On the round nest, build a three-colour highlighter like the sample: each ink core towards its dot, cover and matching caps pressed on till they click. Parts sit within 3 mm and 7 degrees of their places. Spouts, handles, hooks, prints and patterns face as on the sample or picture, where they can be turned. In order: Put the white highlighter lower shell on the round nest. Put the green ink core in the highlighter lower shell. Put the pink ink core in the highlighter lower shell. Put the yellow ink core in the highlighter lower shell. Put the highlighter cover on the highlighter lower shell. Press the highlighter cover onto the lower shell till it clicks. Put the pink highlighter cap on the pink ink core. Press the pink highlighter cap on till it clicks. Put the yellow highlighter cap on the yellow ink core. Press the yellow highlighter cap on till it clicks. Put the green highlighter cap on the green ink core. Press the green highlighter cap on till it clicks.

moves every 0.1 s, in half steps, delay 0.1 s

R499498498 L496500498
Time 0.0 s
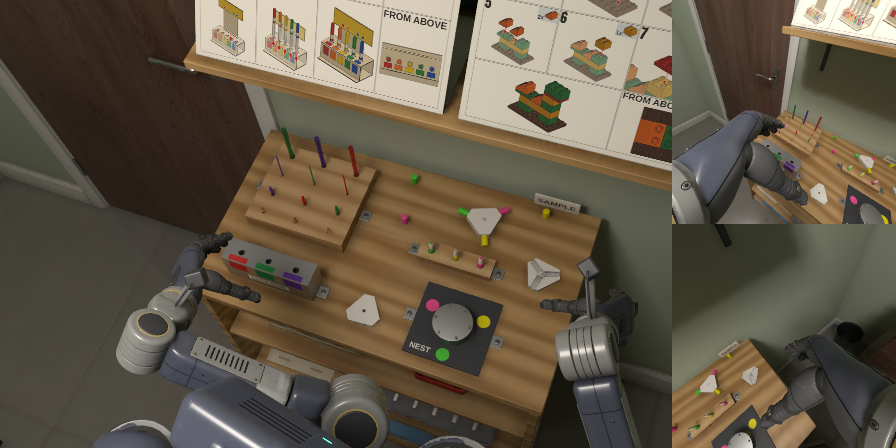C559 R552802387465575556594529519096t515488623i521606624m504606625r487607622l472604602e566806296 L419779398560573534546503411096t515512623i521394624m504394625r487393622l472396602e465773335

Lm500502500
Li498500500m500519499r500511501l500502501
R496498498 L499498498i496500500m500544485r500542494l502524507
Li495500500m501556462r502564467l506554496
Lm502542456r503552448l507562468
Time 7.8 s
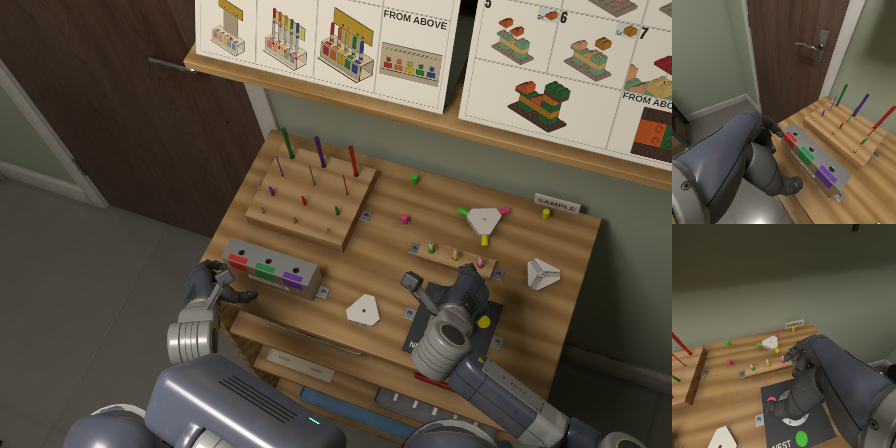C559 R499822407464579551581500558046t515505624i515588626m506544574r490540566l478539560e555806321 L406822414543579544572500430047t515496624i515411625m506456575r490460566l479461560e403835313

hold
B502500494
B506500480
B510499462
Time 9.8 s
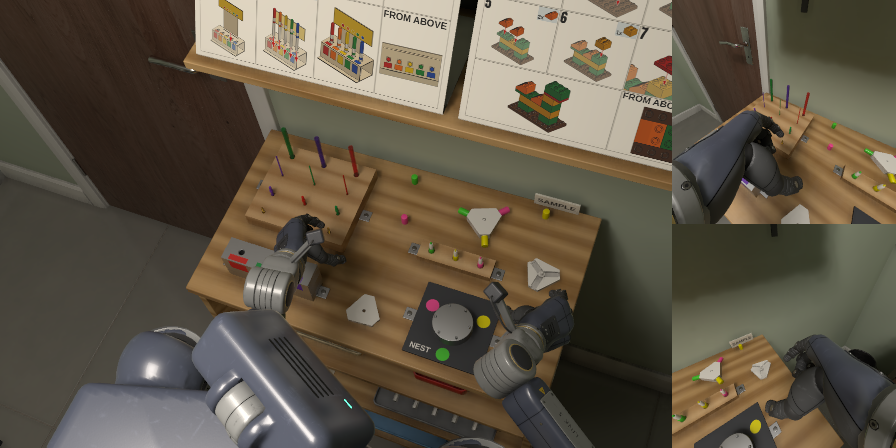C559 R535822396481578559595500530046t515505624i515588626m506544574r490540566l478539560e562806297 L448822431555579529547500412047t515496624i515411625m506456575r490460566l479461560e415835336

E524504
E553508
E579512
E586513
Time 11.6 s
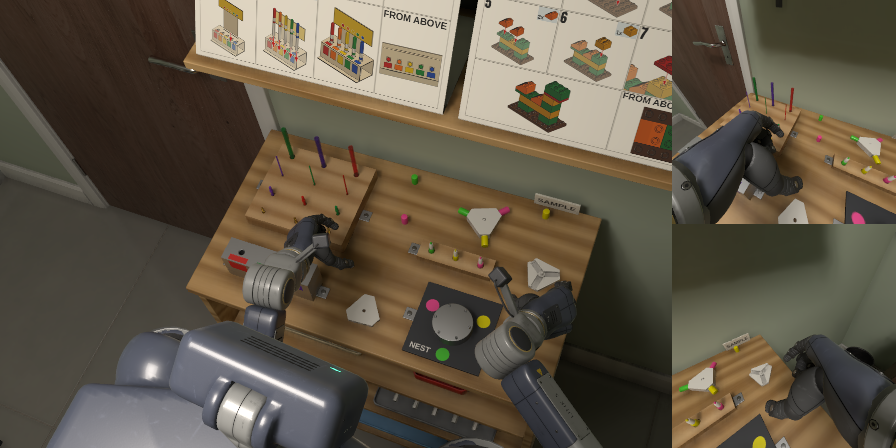C559 R539831406486580559597500523046t515505624i515588626m506544574r490540566l478539560e560809303 L454825431558579519530500405047t515496624i515411625m506456575r490460566l479461560e415835337

R530560566497516499500e484512559 L541516498501538502500
R525562561497516499500e482510558 L541516498499538503500
R518560551497514499500e481508552 L541516498499538503500
R513554540497512499500e481506543 L541518498501536502500
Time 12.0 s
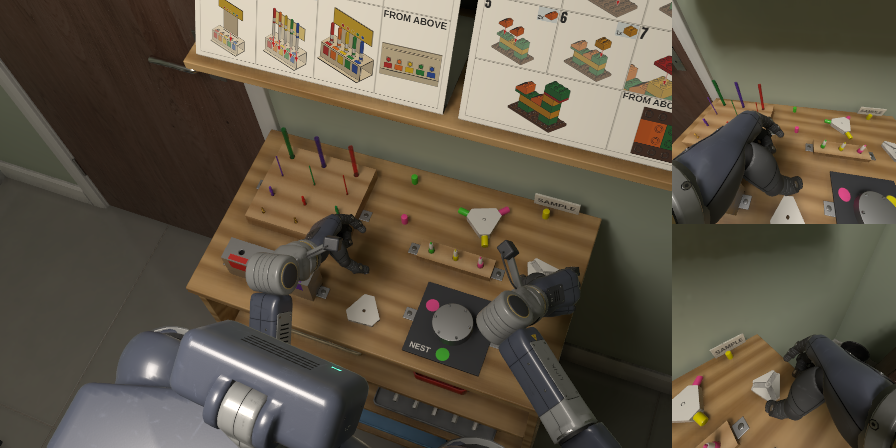C559 R546845420493581558599500512046t515505624i515588626m506544574r490540566l478539560e557811316 L464829430559581501502500400047t515496624i515411625m506456575r490460566l479461560e423834339

R506538526 L541518498501536502500
R502522513500504500500 L541516498501536502500
R499510503500504500500 L537514498501534502500
L530512497500528500500
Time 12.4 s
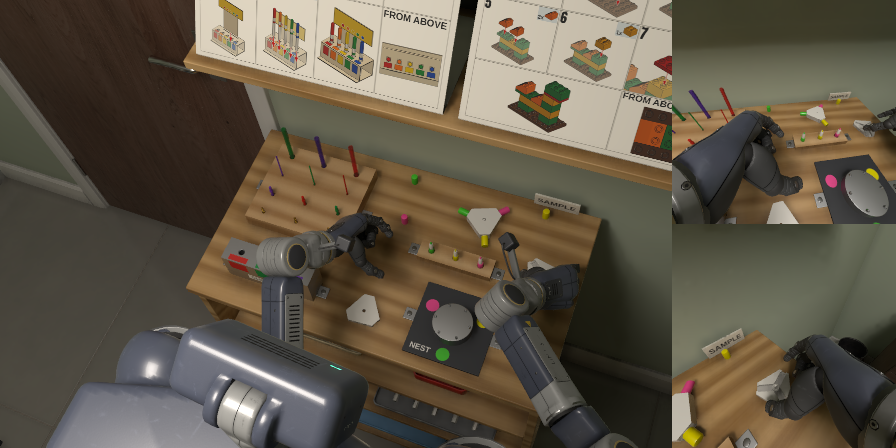C559 R547853425496582557600500507046t515505624i515588626m506544574r490540566l478539560e554812322 L473833429556582486474500403047t515496624i515411625m506456575r490460566l479461560e431831344

L520508499500518500500
L513504498500510500500
L504502498500506500500
L499500498
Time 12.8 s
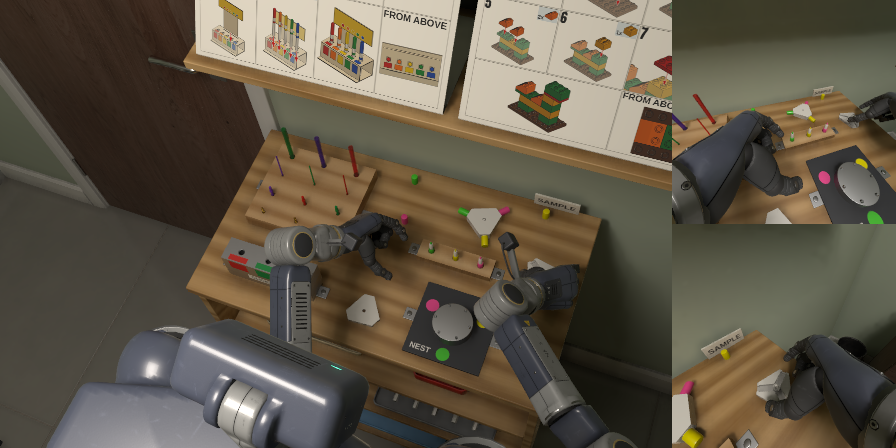C559 R547853425496582557600500506046t515505624i515588626m506544574r490540566l478539560e553813323 L477835429553582478462500407047t515496624i515411625m506456575r490460566l479461560e435830348

hold
hold
R498508501
R499518503
R498524505
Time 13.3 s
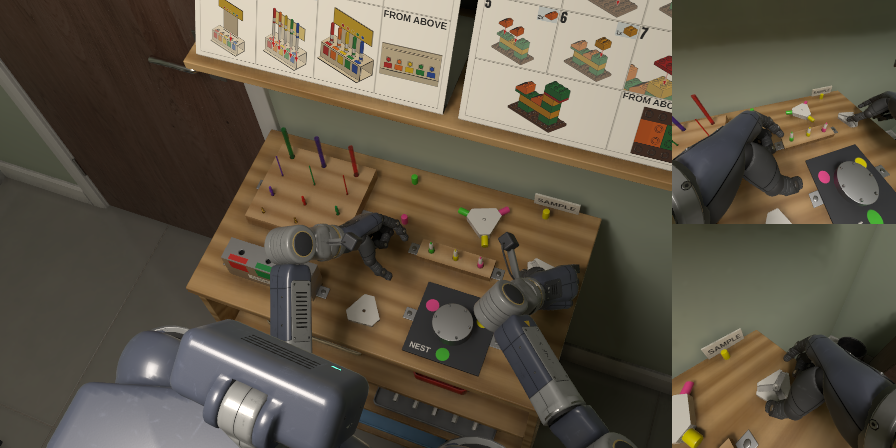C559 R547854425496582557600500506046t515505624i515588626m506544574r490540566l478539560e553813323 L477835429553582478462500408047t515496624i515411625m506456575r490460566l479461560e435829348

R498526505
R498522505
R497516504e499498507
R498508501
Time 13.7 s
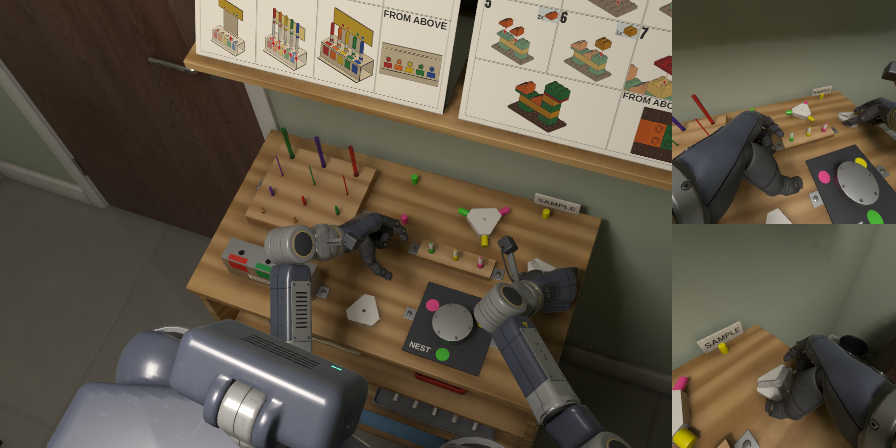C559 R547859427496582557600500506046t515505624i515588626m506544574r490540566l478539560e551814323 L477835429553582478462500408047t515496624i515411625m506456575r490460566l479461560e435829348

hold
hold
R498506501t499500501
Rt498500501
R498502501i499501500
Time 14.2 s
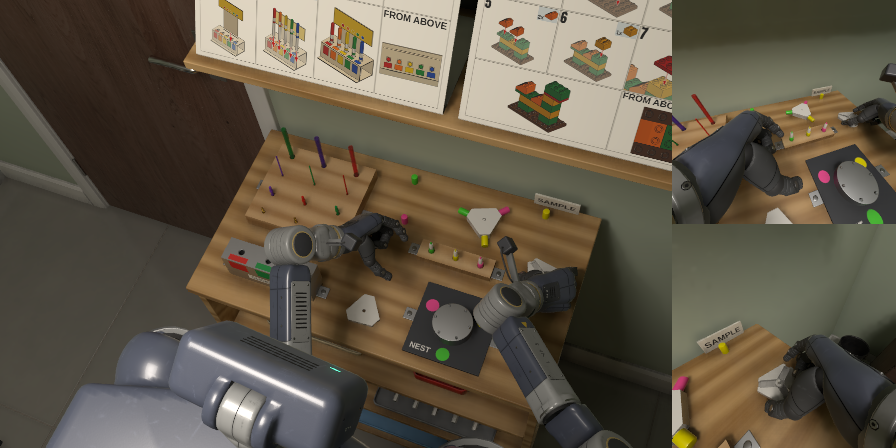C559 R547860427497582558600500506046t516505624i516588626m506544574r490540566l478539560e552814324 L477835429553582478462500408047t515496624i515411625m506456575r490460566l479461560e435829348

R497500499t498504500i499497500
R497500499t499503500i500496500
hold
Rt499503500i500496500
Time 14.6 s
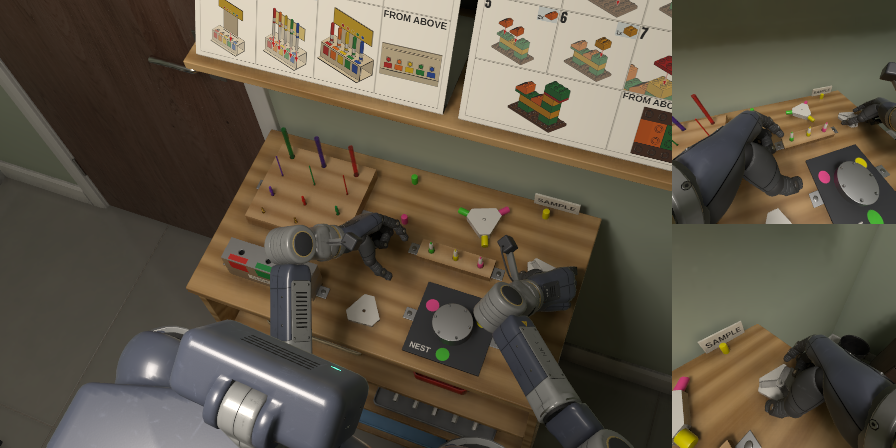C559 R547859427496582557600500506045t516506625i515587626m506544574r490540566l478539560e552814324 L477835429553582478462500408047t515496624i515411625m506456575r490460566l479461560e435829348

Ri500496500
R499500498i500496500
Ri500496500
Rt499503500i499496500
Ri499496500
Rt500498500i500495500
Rt500501500i500497500m500500499r500500499
Rm500500498r500500498l500500498
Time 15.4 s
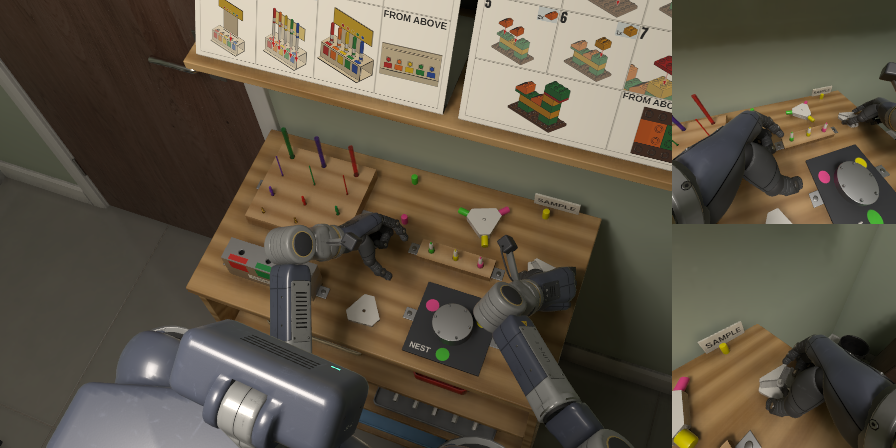C559 R547859427496582557600500506040t516507625i515581626m506544574r490540566l478539560e552814324 L477835429553582478462500408047t515496624i515411625m506456575r490460566l479461560e435829348

Rt499504500m500500497r500500497
Rl501501498
Rm500500498r500501498
hold
Rt499502500l500500499
R497498499
R496488497
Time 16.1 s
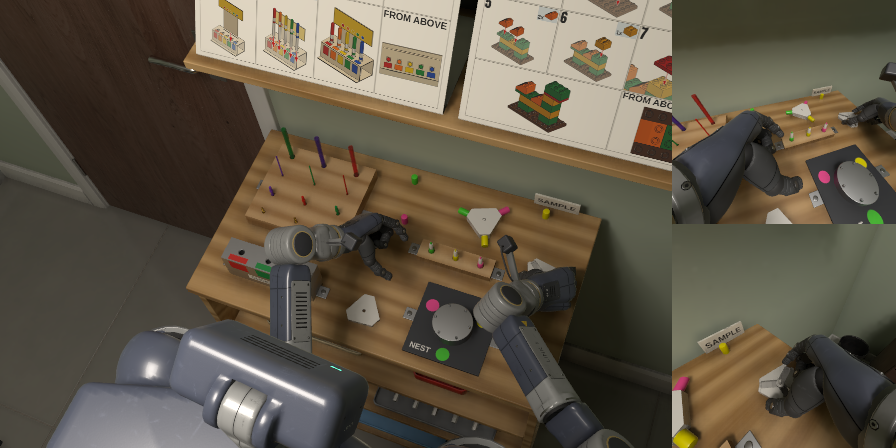C559 R547859427496582557600500506040t516508625i515581626m506544571r490541563l479540557e552814324 L477835429553582478462500408047t515496624i515411625m506456575r490460566l479461560e435829348

R490474494500498500500
R471456481500494500500
R448448470500490500500e508498489
R429452459500490500500e504500489
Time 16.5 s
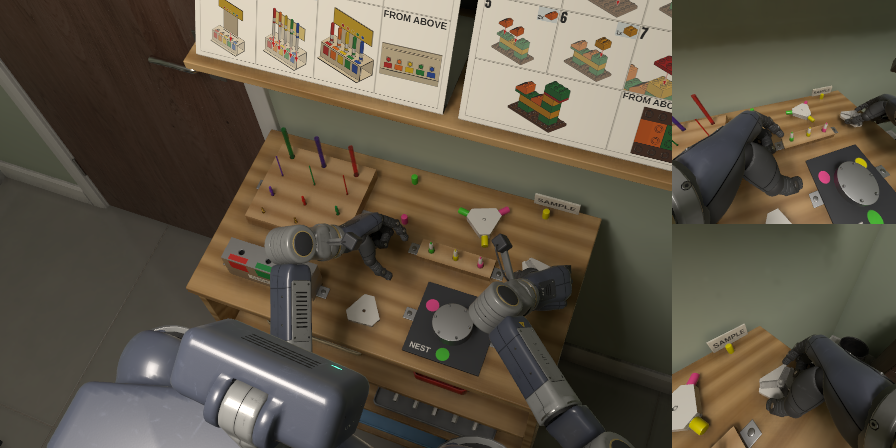C559 R543853425494582557600500509039t515508625i515580626m506544571r490541562l479540556e552814323 L477835429553582478462500408047t515496624i515411625m506456575r490460566l479461560e435829348

R420460454500490500500e496506493
R415470453500488500500t501503500e490510494
R414478451500488500500e487514495
R413488449500488500500e482516500
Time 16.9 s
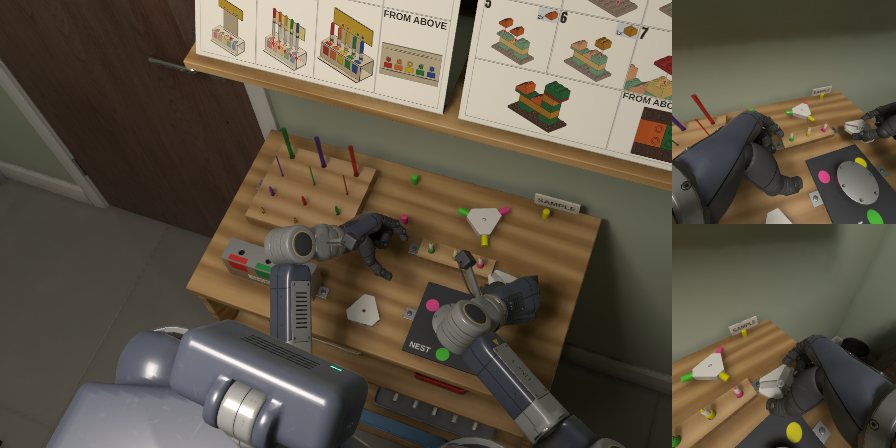C559 R525845415490582556598500518039t515508625i515581626m506544571r490541562l479540556e552815321 L477835429553582478462500408047t515496624i515411625m506456575r490460566l479461560e435829348

R414498451500490500500e480518501
R424510457500490500500e480516501
R439520465500492500500e484512499
R460522477500494500500
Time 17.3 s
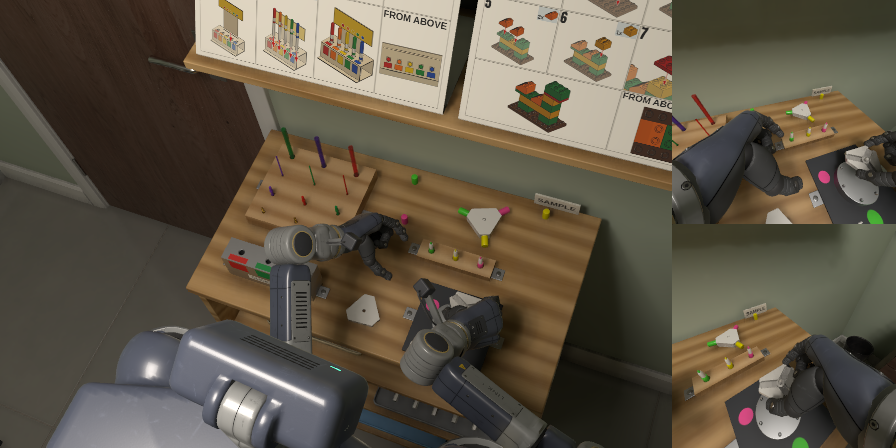C559 R508846405485582555597500525039t515508625i515581626m506544571r490541562l479540556e548818321 L477835429553582478462500408047t515496624i515411625m506456575r490460566l479461560e435829348

R478518486
R490510494500498500500
hold
hold
